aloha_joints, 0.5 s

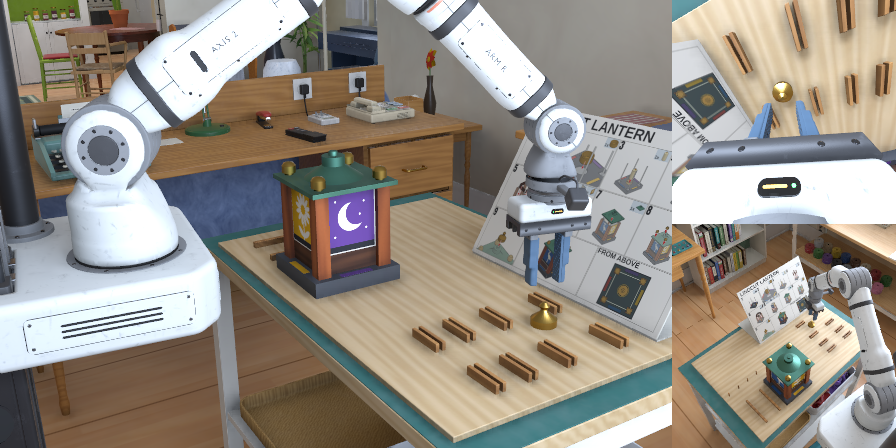R joints 19 49 88 0 43 80, 635 -193 911, 0 0 -100, -99 15 0, 33. Torso joints 572. Base. Camera -30 -1060 1368, 34 88 -33, 93 -37 -3
[0.325, 0.847, 1.541, 0.000, 0.754, 1.399, 0.30, 0.572, 0.000, 0.000, 0.000]

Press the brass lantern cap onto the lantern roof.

[0.326, 0.879, 1.536, -0.003, 0.721, 1.399, 0.30, 0.572, 0.000, 0.000, 0.000]
